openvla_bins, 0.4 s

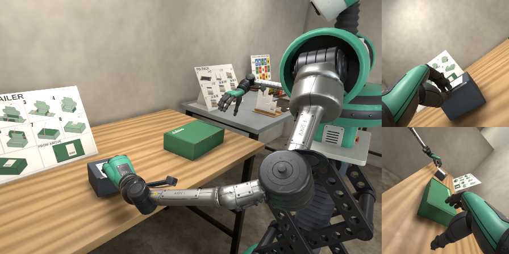R 199 -79 1317, -33 94 8, -64 -16 -75, 95, tips 15 -8 124, 21 102 125, 4 102 125, -13 102 122, -28 100 105. L -230 146 802, -47 38 80, 34 91 -23, 0, tips 15 -42 123, 24 -54 125, 6 -55 124, -10 -41 61, -22 -40 55. Base. Camera 1308, 6 -93 -36

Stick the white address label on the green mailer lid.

128 128 128 128 128 128 253 128 128 128 128 128 128 128 128 128 128 128 128 128 128 128 126 101 123 128 128 128 0 128 125 127 127 130 127 128 129 128 128 127 127 128 128 128 128 128 128
